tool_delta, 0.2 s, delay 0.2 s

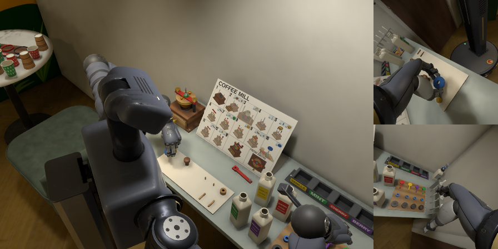R 337 799 385, 0 100 0, 91 0 41, 96, tips 15 -12 123, 21 106 124, 4 106 125, -13 107 122, -28 104 102. L -94 1071 935, 0 100 0, -35 0 94, 29, tips 15 -22 124, 24 -67 126, 7 -66 125, -10 -42 56, -22 -41 51. Base. Camera 1939, -1 70 72, 100 1 0

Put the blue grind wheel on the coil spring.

R500500500 L452566437500500462485t502481495i499510497m500507497r500500500l501501501
